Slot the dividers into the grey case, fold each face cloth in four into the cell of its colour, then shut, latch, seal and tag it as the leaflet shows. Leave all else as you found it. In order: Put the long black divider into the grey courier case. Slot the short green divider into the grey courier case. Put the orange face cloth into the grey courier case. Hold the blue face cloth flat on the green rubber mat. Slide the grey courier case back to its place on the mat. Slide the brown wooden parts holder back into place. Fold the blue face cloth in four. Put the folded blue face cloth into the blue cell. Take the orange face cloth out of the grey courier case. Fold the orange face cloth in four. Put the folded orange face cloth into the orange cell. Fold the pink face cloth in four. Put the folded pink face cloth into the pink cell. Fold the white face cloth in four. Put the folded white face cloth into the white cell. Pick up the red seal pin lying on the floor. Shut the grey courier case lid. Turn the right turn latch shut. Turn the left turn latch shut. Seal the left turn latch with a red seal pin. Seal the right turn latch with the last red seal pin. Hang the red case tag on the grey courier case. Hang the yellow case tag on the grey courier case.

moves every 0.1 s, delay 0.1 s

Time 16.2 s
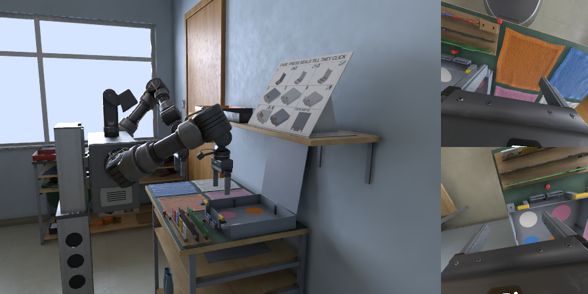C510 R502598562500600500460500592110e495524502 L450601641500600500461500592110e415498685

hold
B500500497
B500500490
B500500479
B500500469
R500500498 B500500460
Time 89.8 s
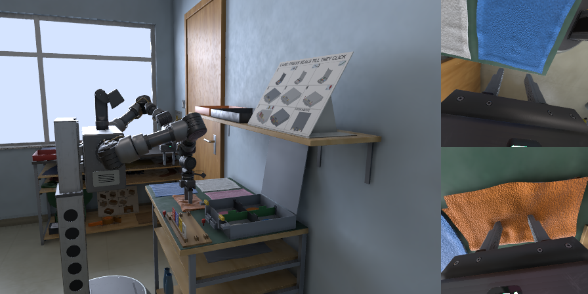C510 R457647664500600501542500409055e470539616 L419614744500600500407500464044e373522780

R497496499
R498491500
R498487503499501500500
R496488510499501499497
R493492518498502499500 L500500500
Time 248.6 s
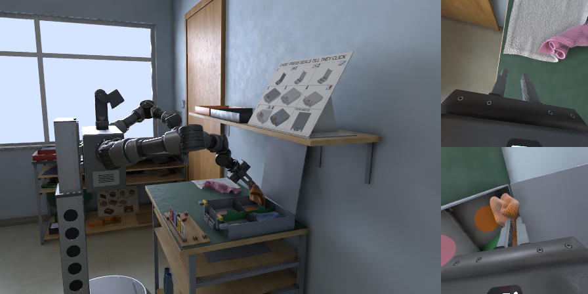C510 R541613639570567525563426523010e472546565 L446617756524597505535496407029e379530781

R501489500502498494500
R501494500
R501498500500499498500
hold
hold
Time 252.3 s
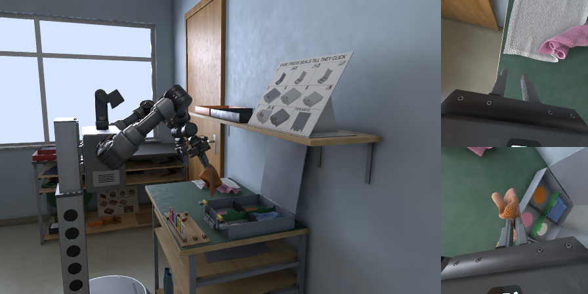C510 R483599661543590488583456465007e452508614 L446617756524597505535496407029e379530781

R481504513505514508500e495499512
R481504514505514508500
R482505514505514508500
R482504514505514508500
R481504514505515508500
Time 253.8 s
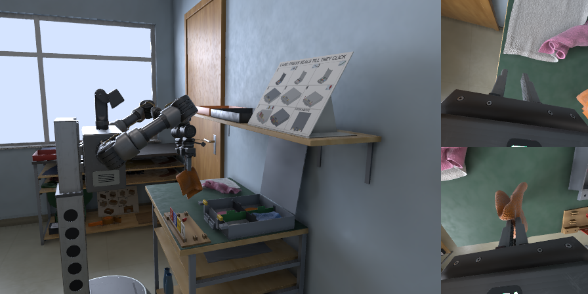C510 R456608681500600499541499409007e459520622 L446617756524597505535496407029e379529781

R497502501501502501500
hold
hold
R500500500
hold
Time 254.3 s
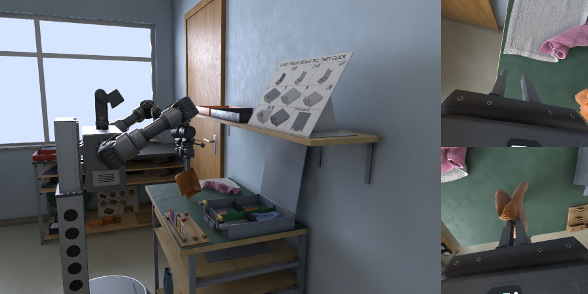C510 R455609681499600500540500408007e459521621 L446617756524597505535496407029e379529781

hold
hold
hold
hold
R500500498500502500500
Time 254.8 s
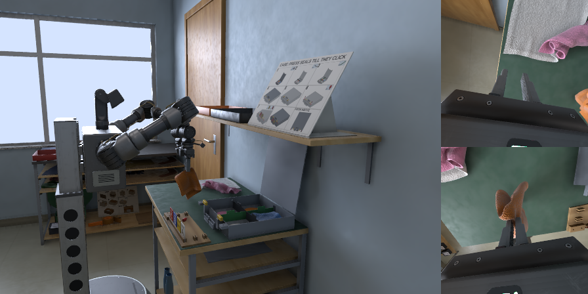C510 R455609681500600500540500408007e460521621 L446617756524597505535496407029e379529781

R500500495500504500500
R499499490499506500500
R499499486499509499500
R499498483499512499500e501496488
R498498480498513500500
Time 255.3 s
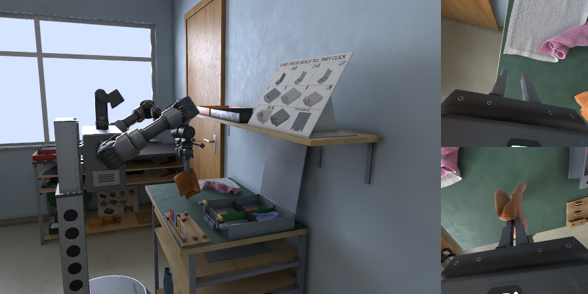C510 R455608676501600499527498404007e461520617 L446617756524597505535496407029e379530781

R498499480498514500500
R499500482498513499500
R499502488497511499500
R498503495497508500500
R498506505497505500500e494497514
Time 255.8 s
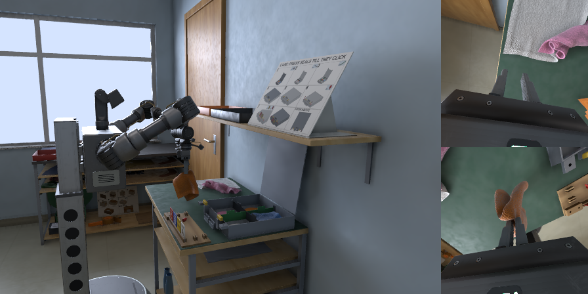C510 R454609668501600494507494400007e462520614 L446617756524597505535496407029e379530781

R499509512497502500500e490495522
R499510516497501499500e490498526
R499510517497500499500
R499511517497500500500
R499511516497500500500
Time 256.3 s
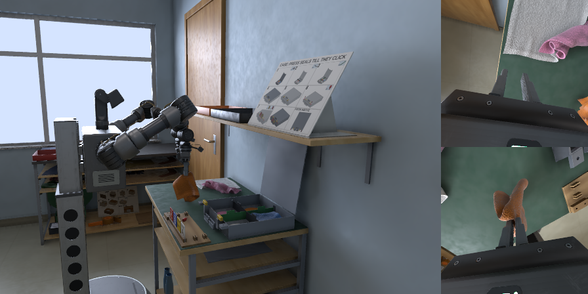C510 R453613675501599489506489401007e458519623 L446617756524597505535496407029e379529781

R499511516497500500500
R499511516497500499500
R499512515497500499500
R499514514497500500500
R500515513497501500500
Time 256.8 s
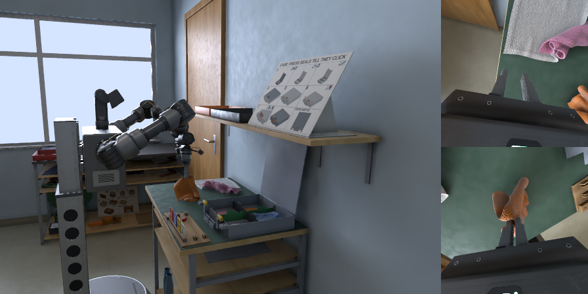C510 R453620683501599483506483402007e454525636 L446617756524597505535496407029e379529781

R500515513
R499515513498500499500
R499514513497500499500
R499515514497500500500
R499515513498500500500
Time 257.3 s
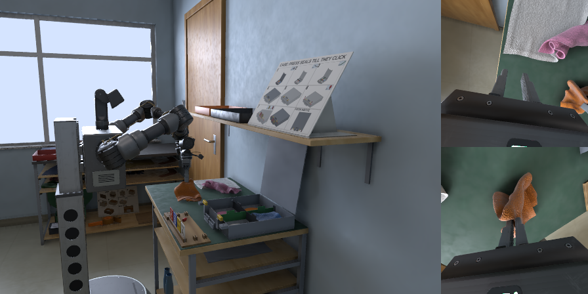C510 R452628690502598479505479402006e450532647 L446617756524597505535496407029e379529781

R499516513498500500500
R500516512498500499500
R500516511
R499516510499500500500
R499515509499500500500
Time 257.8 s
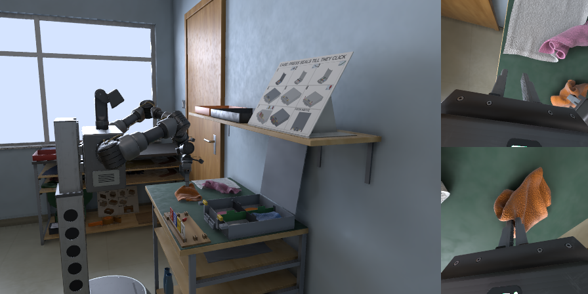C510 R452636697502597476505476403006e446539657 L446617756524597505535496407029e379529781

R500514507
R500510505
R500506503
R500502501
hold
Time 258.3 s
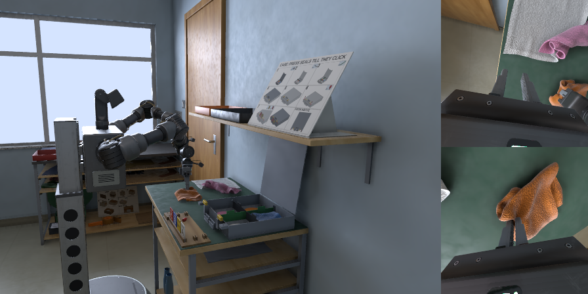C510 R452641700502597475505475403006e443545661 L446617756524597505535496407029e379529781

R500500500499500500500
hold
hold
hold
R500500499500500500518
hold
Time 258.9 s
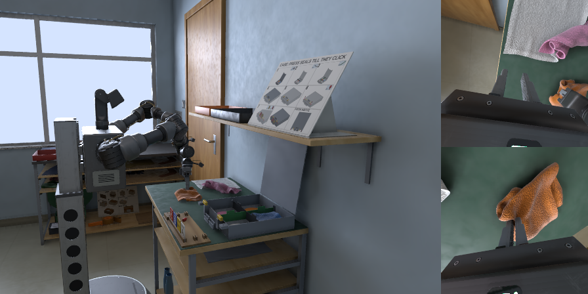C510 R452641700502597474505474404006e443546662 L446617756524597505535496407029e379529781

hold
hold
hold
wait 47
R499496500500500500510
R499491500
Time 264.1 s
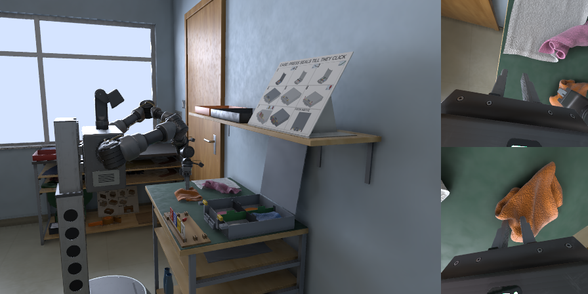C510 R452641700502597474505474404024e443546662 L446617756524597505535496407029e379529781

R500484500501499500500
R501478498
R503475491503497500500
R506474484506495501500
R509476476508493502500
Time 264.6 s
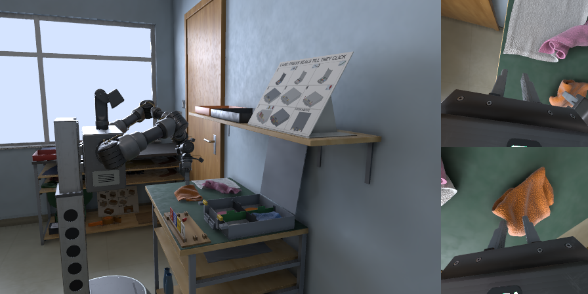C510 R452633698503597476507476403034e444539658 L446617756524597505535496407029e379529781

R510478472508492502500
R510479470508492501500
R510481470508492501500
R510486468507493502500
R510490466506494502500
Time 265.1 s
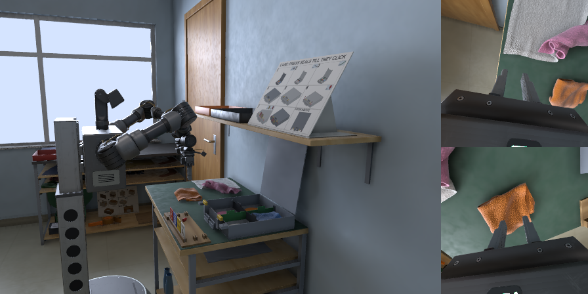C510 R458621683503600492522492403034e459525628 L446617756524597505535496407029e379529781

R510494464505495502500
R510497464505495502500
R510498463505495502500e510497452
R510498463504495502500
R510497464504495502500
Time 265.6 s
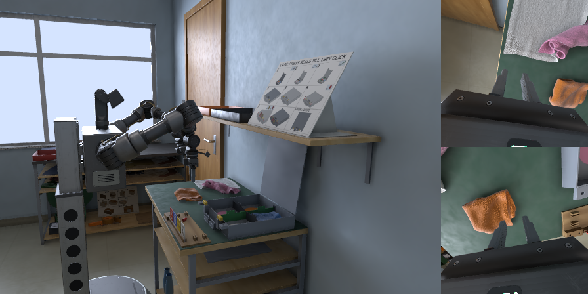C510 R463618664500600502532502405034e466524603 L446617756524597505535496407029e379530781

R510497464504495502500
R509498467504496502500
R507498473503497501500
R505499482502497501500
R502499490
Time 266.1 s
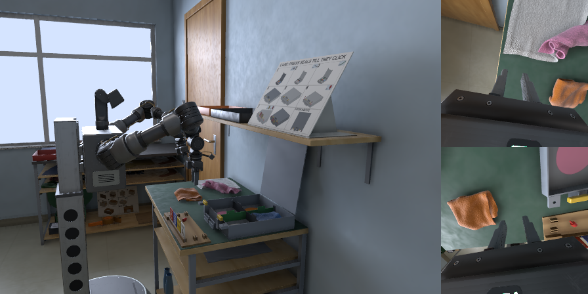C510 R468617649496600509538509408034e467525585 L446617756524597505535496407029e379529781

R501500496
R501500498500500500500
hold
R500499500
hold
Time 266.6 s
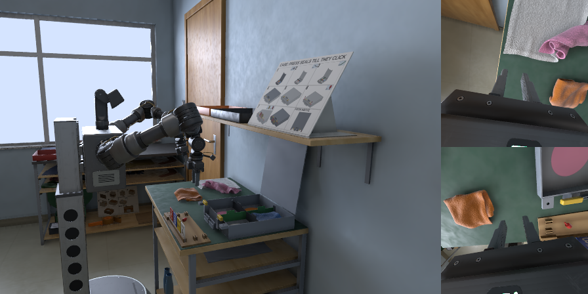C510 R469617646496599510540511409034e467526581 L446617756524597505535496407029e379529781

L499500498500500501505
L499500494
L499500486499500502500
L498501476498500504500
L497502467498500506500
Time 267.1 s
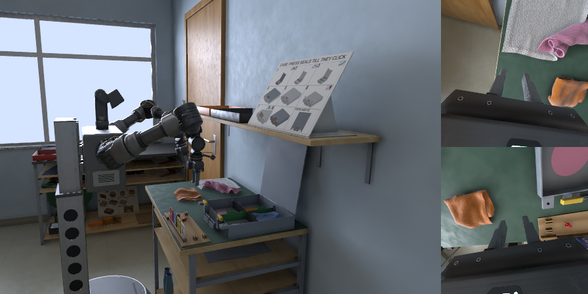C510 R469617646496599509540510409034e467526581 L446617754523597504535496407034e380529780

L497502460498501507500e522494478
L496502457497501508500e523494475
L495502455497500508500
L495502455497500508500
L496502455498501508500
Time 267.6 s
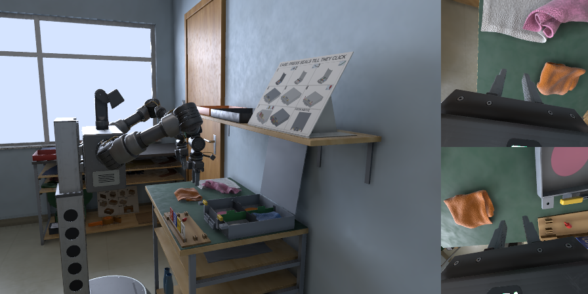C510 R469617646496599510540510409034e467526581 L444619731509600500535496407034e394527766

L498504456499501507500
L499507456500500504500
L501509457501499502500
L501510458502500502500
L502510458503500501500e521503461
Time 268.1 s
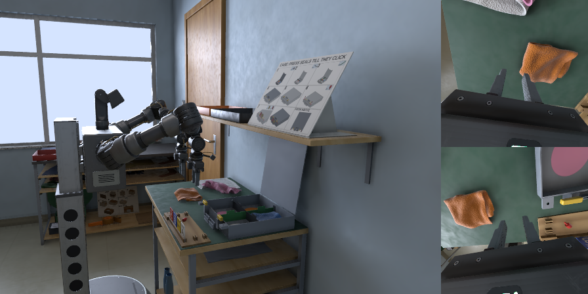C510 R469617646496599509540510409034e467526581 L443622708500600500536500407034e406530750

L502510458503499501500e519503459
L502510458503499501500
L502511458502500501500
L502513460502500501500
L502517463503500501500
